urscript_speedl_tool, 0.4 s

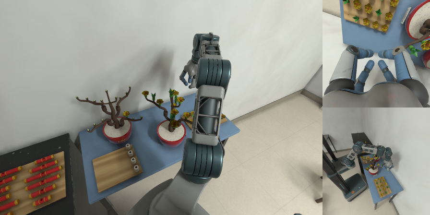R 168 531 749, -6 98 16, -100 -7 1, 24, tips 0 -23 155, 20 0 154, 0 20 154, -21 0 154. Base. Head -45 44. Camera 789, 0 69 72, 100 0 0

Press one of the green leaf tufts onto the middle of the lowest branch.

speedl(in_tool([-0.020, -0.205, 0.114, 0.04, 0.02, 0.28]), a=5)
rq_move(197)
set_thumb([0.000, -0.009, 0.004])
set_index([0.017, 0.000, 0.007])
set_middle([0.000, 0.017, 0.007])
set_ring([-0.016, 0.000, 0.007])
set_base([0.000, 0.000, 0.000])
set_head([0.00, 0.00])
